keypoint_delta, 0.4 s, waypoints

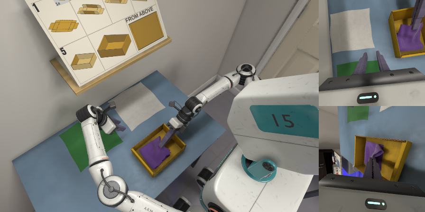R 34 904 356, -53 71 -47, 53 71 46, 2. L -176 867 440, 33 90 28, 65 0 -76, 35. Base. Camera 969, 2 84 54, 100 -2 0

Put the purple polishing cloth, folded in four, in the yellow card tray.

R504510503498497499493492495 L500500500 B500500500
